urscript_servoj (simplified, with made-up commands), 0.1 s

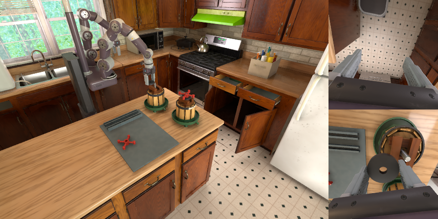R joints 47 11 22 107 0 41 28, 297 -443 1182, -1 1 -100, 96 27 -1, 67. L joints 0 2 -6 134 0 50 -1, 320 186 1272, 0 -1 -100, 1 100 -1, 94. Torso joints 899. Base. Camera -373 -1528 1777, 49 66 -57, 79 -61 -3
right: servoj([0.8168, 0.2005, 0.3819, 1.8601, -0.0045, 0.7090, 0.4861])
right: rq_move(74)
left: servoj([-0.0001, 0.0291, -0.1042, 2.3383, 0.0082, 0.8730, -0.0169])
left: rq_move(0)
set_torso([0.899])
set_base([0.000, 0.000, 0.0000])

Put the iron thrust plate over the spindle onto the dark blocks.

right: servoj([0.7106, 0.2668, 0.3642, 1.7797, 0.0044, 0.7332, 0.4689])
right: rq_move(102)
left: servoj([0.0009, 0.0291, -0.1041, 2.3385, 0.0093, 0.8733, -0.0187])
set_base([0.000, 0.000, -0.0001])
